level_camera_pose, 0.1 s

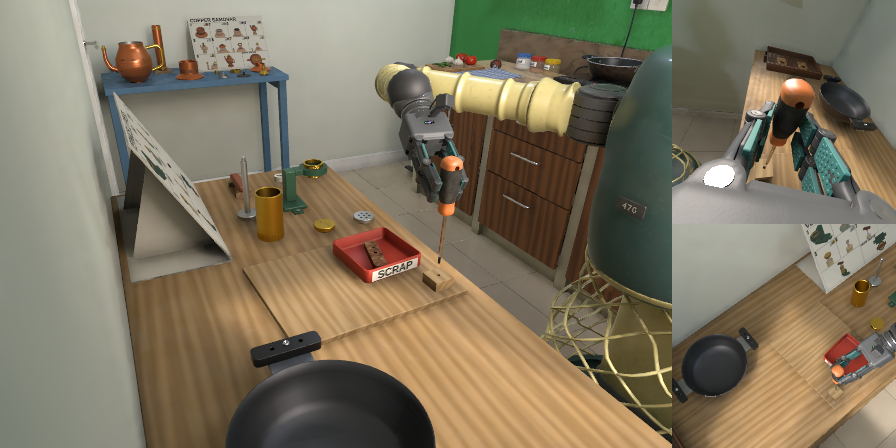R 184 326 768, 18 46 -87, -98 1 -20, 33. Base. Camera 531, 0 46 89, 100 0 0
R546581442518546413402501480033 B500500500

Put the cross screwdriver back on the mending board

R545576437503554416400500497000
